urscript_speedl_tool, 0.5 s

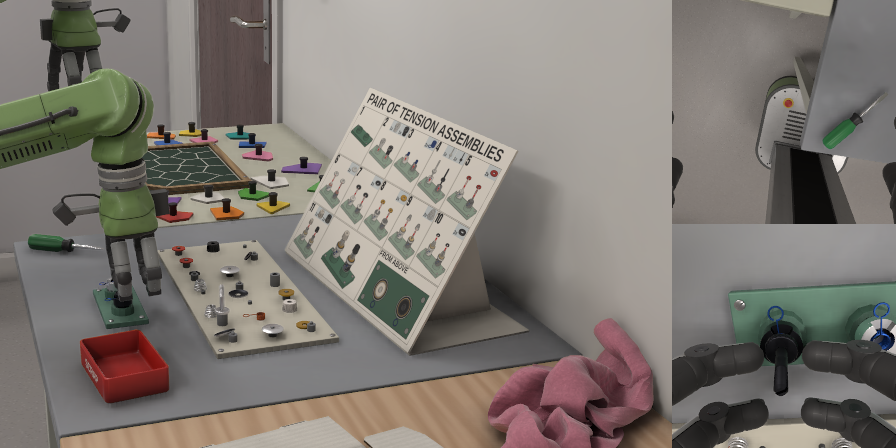R -252 555 1327, 6 100 2, -31 0 95, 20, tips 18 -18 131, 18 18 131, -18 17 130, -18 -17 130. L -401 386 1689, -1 100 0, 48 0 -88, 126, tips 18 74 147, 18 -74 147, -18 -74 147, -18 74 147. Base. Camera 587, 1 32 95, 100 -2 0

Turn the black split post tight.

speedl(in_tool([0.018, 0.031, -0.002, -0.14, -0.01, -2.04]), a=5) # right
rq_move(215) # right
set_thumb([0.000, 0.000, 0.000]) # right
set_index([0.000, 0.000, 0.000]) # right
set_middle([0.000, 0.000, 0.000]) # right
set_ring([0.000, 0.000, 0.000]) # right
speedl(in_tool([0.000, 0.000, 0.000, 0.00, 0.00, 0.00]), a=5) # left
rq_move(0) # left
set_thumb([0.000, 0.000, 0.000]) # left
set_index([0.000, 0.000, 0.000]) # left
set_middle([0.000, 0.000, 0.000]) # left
set_ring([0.000, 0.000, 0.000]) # left
set_base([0.000, 0.000, 0.000])
